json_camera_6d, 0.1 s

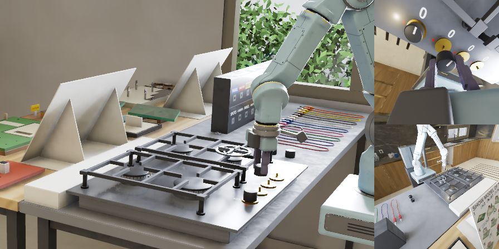R 192 111 1570, -5 97 24, -32 -24 92, 32. Base. Camera 585, 5 -97 -23
{"arm": {"position": [0.192, 0.111, 1.570], "rotation": [-0.947, 0.033, -0.319, -0.317, -0.238, 0.918], "gripper": 0.032}, "base": [0.000, 0.000, 0.000]}

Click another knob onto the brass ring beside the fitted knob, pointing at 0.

{"arm": {"position": [0.192, 0.114, 1.571], "rotation": [-0.947, 0.033, -0.319, -0.317, -0.238, 0.918], "gripper": 0.000}, "base": [0.000, 0.000, 0.000]}
